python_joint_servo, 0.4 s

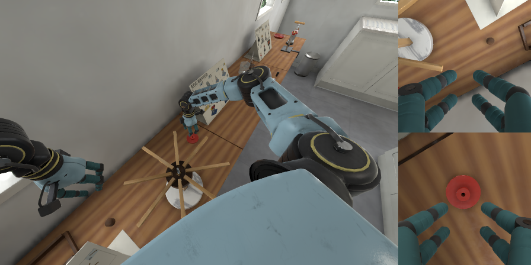R joints 82 37 -118 70 -84 57 38, 533 -263 106, -1 0 -100, -100 9 1, 41, tips 18 -29 131, 19 29 131, -19 29 131, -19 -29 131. L joints 81 53 -75 127 -90 100 153, 372 159 342, 0 0 -100, 19 98 0, 20, tips 19 18 131, 19 -18 131, -19 -18 131, -19 18 131. Torso joints 818. Base. Camera 115 -41 738, 48 -33 -81, -56 -83 0
right.servo_j([1.434, 0.639, -2.063, 1.217, -1.466, 0.998, 0.664])
right.gripper.move(0.041)
right.move_thumb(0.018, -0.029, 0.131)
right.move_index(0.019, 0.029, 0.131)
right.move_middle(-0.019, 0.029, 0.131)
right.move_ring(-0.019, -0.029, 0.131)
left.servo_j([1.408, 0.922, -1.308, 2.218, -1.572, 1.737, 2.664])
left.gripper.move(0.020)
left.move_thumb(0.019, 0.018, 0.131)
left.move_index(0.019, -0.018, 0.131)
left.move_middle(-0.019, -0.018, 0.131)
left.move_ring(-0.019, 0.018, 0.131)
torso.move(0.818)
base.move(0.000, 0.000, 0.000)

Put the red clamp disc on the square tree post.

right.servo_j([1.323, 0.548, -2.052, 1.057, -1.457, 0.937, 0.616])
right.gripper.move(0.042)
left.move_index(0.019, -0.017, 0.131)
left.move_ring(-0.019, 0.017, 0.131)
